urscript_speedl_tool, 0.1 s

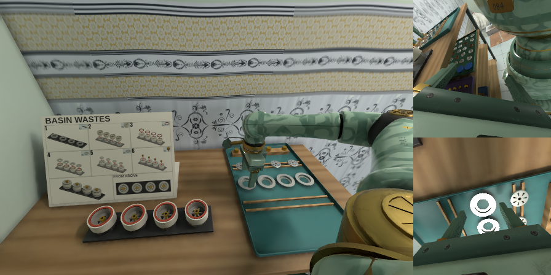R 149 451 442, 0 100 0, -9 0 100, 75. L -142 523 9, 84 45 30, -6 63 -77, 110. Base. Head -43 33. Camera 505, 0 54 84, 100 0 0

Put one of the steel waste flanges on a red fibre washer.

speedl(in_tool([-0.003, 0.001, 0.004, 0.02, 0.02, 0.03]), a=5) # right
rq_move(82) # right
speedl(in_tool([0.000, 0.000, 0.000, 0.00, 0.00, 0.00]), a=5) # left
rq_move(0) # left
set_base([0.000, 0.000, 0.00])
set_head([0.00, 0.00])
